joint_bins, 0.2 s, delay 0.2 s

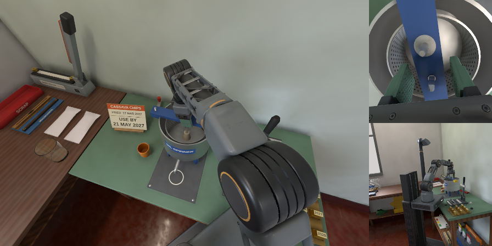R joints -79 38 68 -9 82 -48, 191 515 260, 13 -16 -98, -77 -64 0, 57. Torso joints 580. Base. Head 57 55. Camera -21 227 728, 31 48 -82, 84 -55 0

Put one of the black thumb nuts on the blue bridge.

128 126 117 128 141 126 155 128 128 128 128 128 128
